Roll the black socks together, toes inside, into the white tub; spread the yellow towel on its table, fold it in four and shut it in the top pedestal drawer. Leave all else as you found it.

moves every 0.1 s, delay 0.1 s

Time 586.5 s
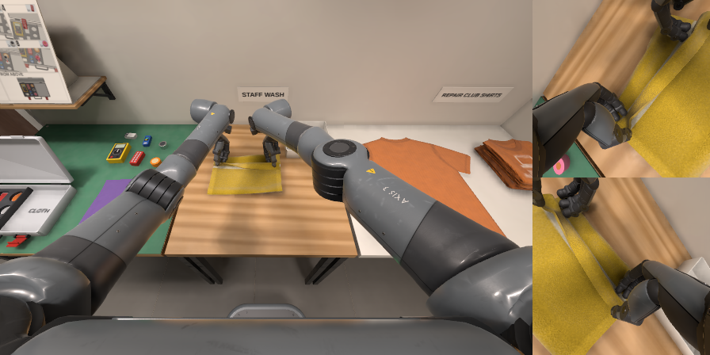C552 R507649387515586450475552582024t516526624i525567625m506567624r487540567e533567310 L455649389485585450474448419025t517474623i525433624m506432624r486433621e445584307 E500553

R499499506504501501500e529497509 L500500501504500499500
R500500505506500502500e552494513 L500499503507500498500
R502500502507500502500 L499499503508500498500
R501499503510500503500 L500499505510500497500
R501499505515500505500 L498500506514500496500m500501500
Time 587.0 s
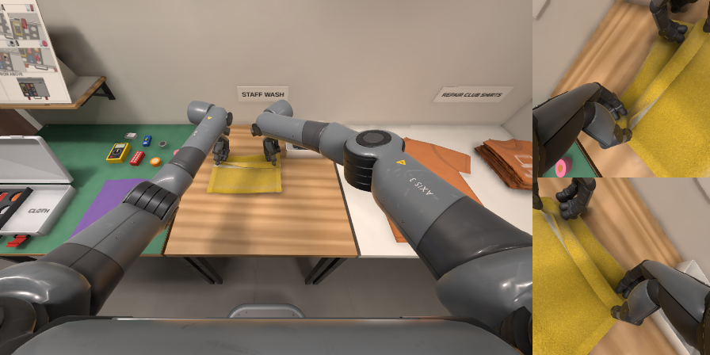C552 R507648389512591461474541588025t516526624i525567625m506567624r487540567e552564314 L454648391488592462472460413026t517474623i525432624m506430625r486432621e440591301 E500553

R501499507517500506500 L498499507516500495500
R501500507517500506500 L499499507517500494500m500502500
R501500509517500505500 L499500509517500495500
R501501512516500505500 L499501512517500495500t500501500i500499500m500499500r500499500
R500493510514500505500t500497500i500503500m500503500e515501497 L499493511514500495500t500502500i500498500m500498500r500497500
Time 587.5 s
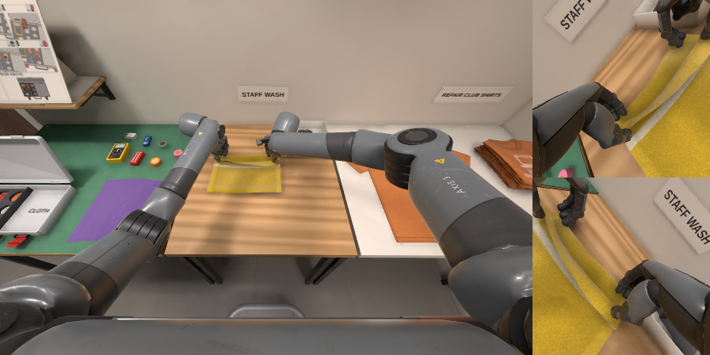C552 R507648395504599489472511595025t516526624i525567625m506567624r487540567e567564313 L454648396496599489470488405025t517474623i525432624m506432625r486432621e435600293 E500553

R500480506510500504500t501500500i500500499m500500501 L499480506510500497500t500501500i500499500m500499500r500499500
R504468498505499502500t500495500i500505500m500505500 L496468498505501499500t500504500i500496500m500496500r500495500
R510461489501497501500t500499500i500501500m500501500 L491461489501502499500t500501500i500499500m500499500r500499500
R518463480500495501500t500495500i500505501m500504500 L482464479500505499500t500504500i500496500m500496500r500496500
R528473470501493500500t501500500i500499500m500499500 L471474470501507499500t500501500i500499500m500499500r500500499
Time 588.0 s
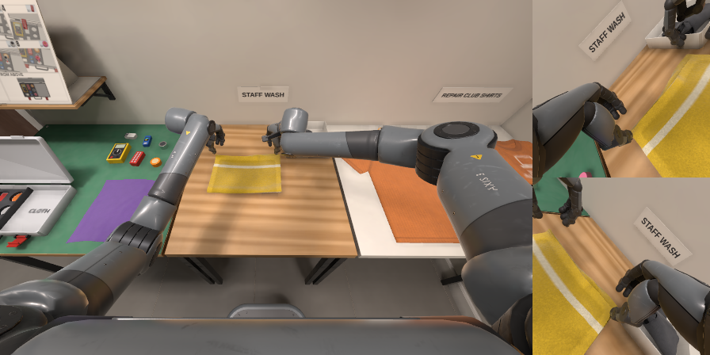C552 R510634394499600502469498595031t517523624i526571625m506571625r487540567e579559311 L452634396501600502467502406032t517477623i526429624m506429625r485428621e431603287 E500553

R534480465502491501500t500497500i500503500m500503500e550479476 L466480465502509499500t500503500i500498500m500498500r500498500
R536483463502490501500t500501500i500499500m500499500e548480471 L464482463502510499500t500501500r500499500
R537483464502490501500t500498500i500503500m500503500e544479467 L464483463502510499500t500502500i500499500m500499500
R536484464502491501500t500498500 L464483464502509498500t500501500i500499500r500499500
R534485466502491501500i500502500m500502500 L465484466502509498500
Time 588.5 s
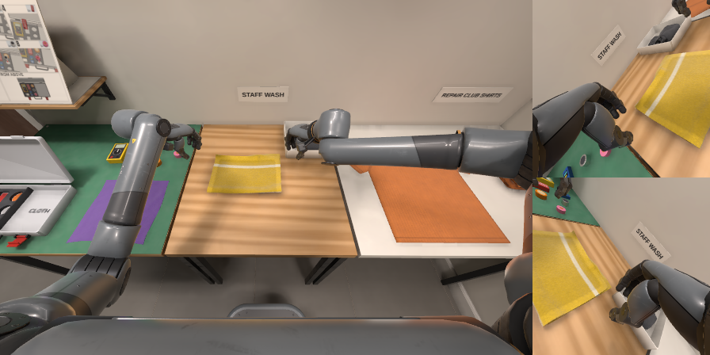C552 R528623375497600507453492588035t517521624i526573625m506573625r487540567e604548297 L433623378503600506452507413037t517480623i526427624m506427625r485427621e417608273 E500553

R532486468501491501500 L468486468501509499500
R523490477500494501500 L477489478501506499500
R511496490 L490496490
R503501499 L498501498499501500500
L500501502
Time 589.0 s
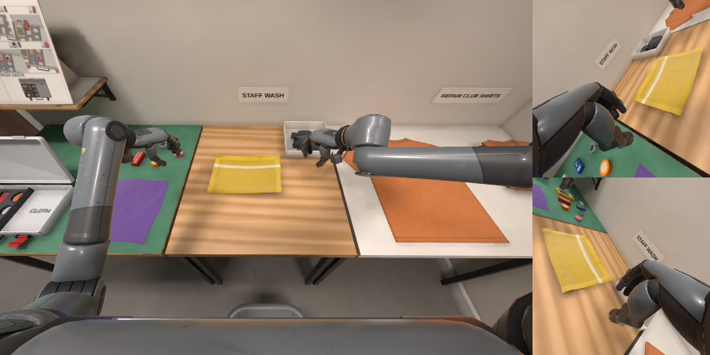C552 R539618364494599509445490583038t517520624i526574625m506574625r487540567e617540282 L422618366506599509443511418037t517480623i526426624m506427625r485426621e409608263 E500553

hold
hold
hold
R501499499
hold
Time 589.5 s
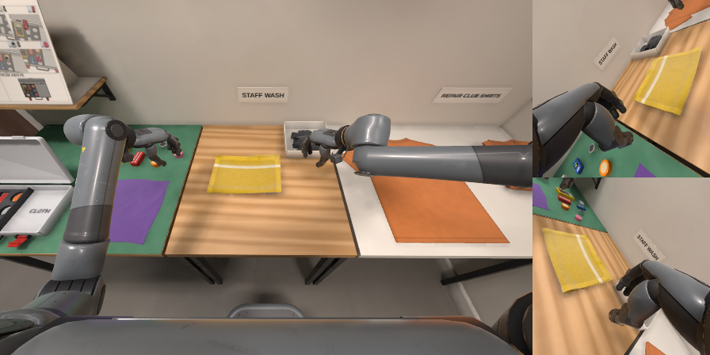C552 R539618364494600508445490583038t517520624i526574625m506574625r487540567e617540282 L422618366506599508443510418037t517480623i526426624m506427625r485426621e409608264 E500553

hold
R500500499
hold
hold
Rt500496501i500505501m500502500r500500501
Rt500486501i501514501m500511501r500498515
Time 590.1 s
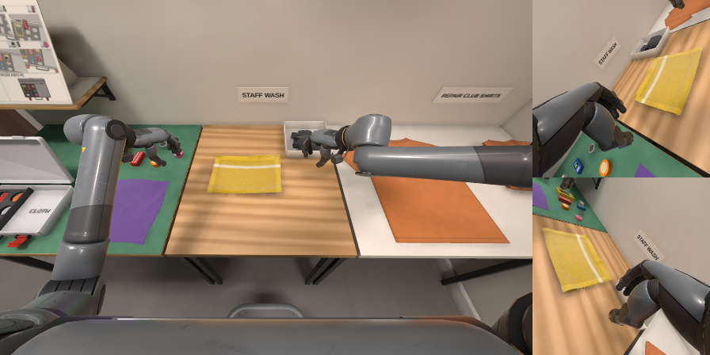C552 R540618363494600508445490583038t517520624i526574625m506574625r487540567e617540281 L422618366506599508443510418037t517480623i526426624m506427625r485426621e409608263 E500553

Rt500475500i502525500m500522501r499516542
Rt500473497i502524498m500523501r497548552
Rt500480497m500523499r495562538
Ri501509498r496552513
Rr498524500
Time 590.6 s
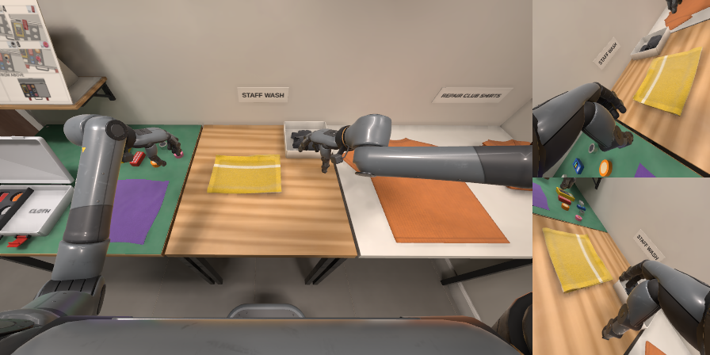C552 R540618363494600508445490583093t517491623i529602625m506600626r485579622e617540281 L422618366506599508443510418037t517480623i526426624m506427625r485426621e409608263 E500553

Rm500502499r499511498
hold
Re501509498
Re504518495
Re504524494
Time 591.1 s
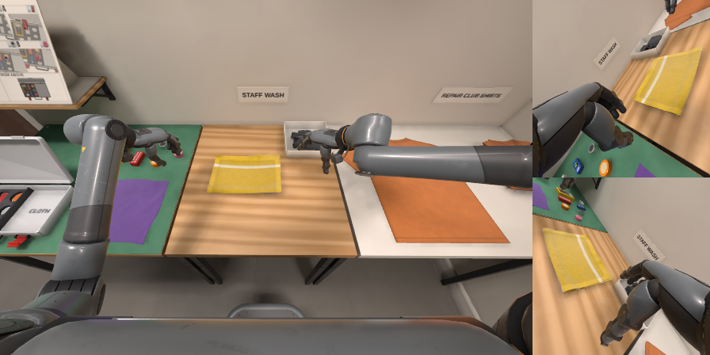C552 R540617364494600508445490583096t517487622i529606623m506607624r482606621e617540281 L422617366506599508443510418037t517480623i526426624m506427625r485426621e409608264 E500553

Re504525493 Le500498500
Re503526493 L500501499
R500500500e501527494
R499500500e500529493
Re499531492
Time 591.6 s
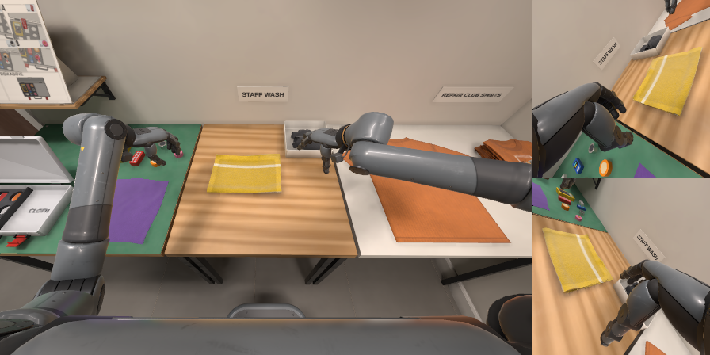C552 R540617363494600508445490583096t517487622i529606623m506607624r482607621e619554277 L422617366506599508443510418037t517480623i526426624m506427625r485426621e408608264 E500553

Re497533492
Re494536492
Re491537492
Re488539491
Re484541491
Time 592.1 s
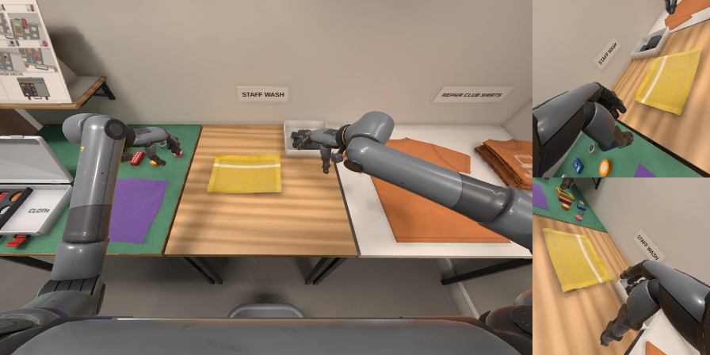C552 R540617364494600508445490583096t517487622i529606623m506607624r482607621e615577272 L422617366506599508443510418037t517480623i526426624m506427625r485426621e408608264 E500553

Re480541491
Re476540492
R500501500e478532493
Re488516497
hold
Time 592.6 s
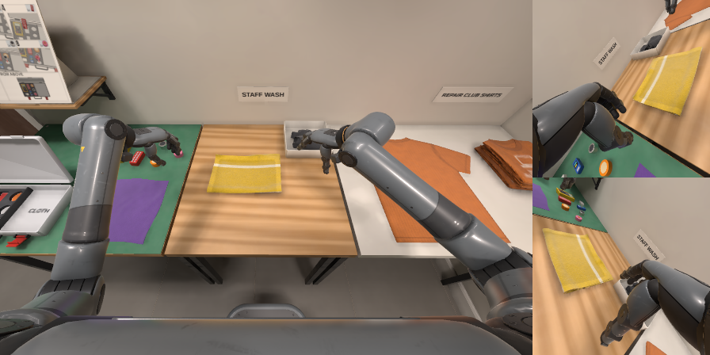C552 R540618364494599508445490583096t517487622i529606623m506607624r482607621e605594268 L422617366506599508443510418037t517480623i526426624m506427625r485426621e409608263 E500553

hold
R507498496t500501500i500499500m500499500r500499500 L519504503499505501500
R514497493t500504501i500495501m500495500r500495500 L537508506499510502500
R519498492500501500500t500506502i499493501 L545510507499513503500e513501515
R520498492t500508501i499492501m500495500r500495500 L547509507499513503500
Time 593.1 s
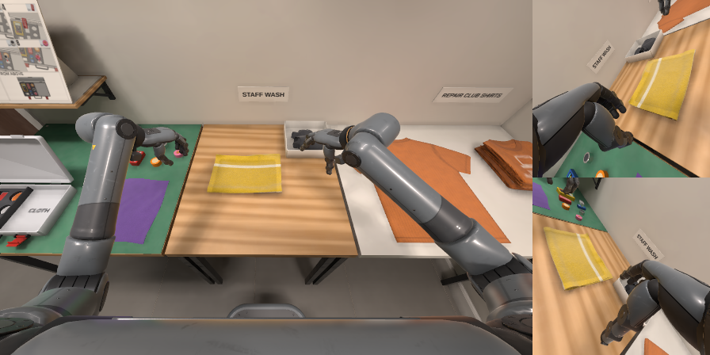C552 R544617362494599508445490583096t517490622i529603624m506604624r482603621e608593264 L432620368504600507435508424037t517480623i526426624m506427625r485426621e412608268 E500553

R519498492500501500500t500507501m500495500r500495500 L547510507498513502500
R518497492500502500500t500505500i499494500m500495500r500495500 L546510507498514502500
R518497491t500504500m500495500r500495500 L545510507499514502500
R519498491500501500500t500504500i500495500m500495500r500495500 L546510507499513502500
R519498492500501500500t500505500i500496500m500495500r500495500 L547510506499513503500
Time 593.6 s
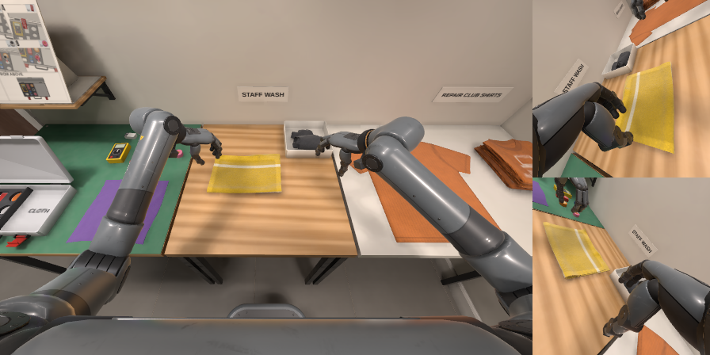C552 R553616357495599509447490584081t517498624i528593625m506597624r483597621e612591258 L455625371501600503419503441037t517480623i526426624m506427625r485426621e417606276 E500553

R519498492500502500500t500505500i499495500m500495500r500495500 L546510507499513503500
R519497492t500504500i500495500m500495500r500495500 L546510507498513502500
R519497492t500504500i499495500m500495500r500495500 L546509507498513502500
R519498492500501500500t500504500i500495500m500495500r500495500 L546509507499513502500
R519498492500502500500t500504500i500495500m500495500r500495500 L546510506499513502500
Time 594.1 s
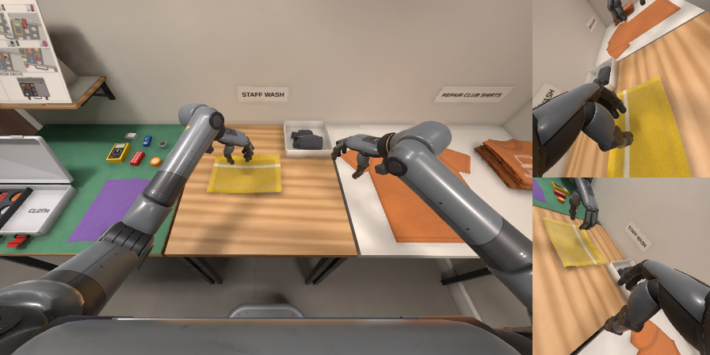C552 R563614353495599509449489585067t517504624i527587625m506590624r484589621e616588249 L480631375496600500407496463037t517480623i526426624m506427625r485426621e428602288 E500553

R519497492499502500500t500504500i500495500m500495500r500495500 L546510506499513502500
R519497492t500506500i500495500m500495500r500495500 L547510506499513502500
R518498492500501499500t500504500i500495500m500495500r500495500 L546509506499513502500e525473525
R516498492t500504500m500495500r500495500 L541508506499512502500e520467526
R510499495500501500500t500504500m500495500r500496500 L522504504500507501500e512478516
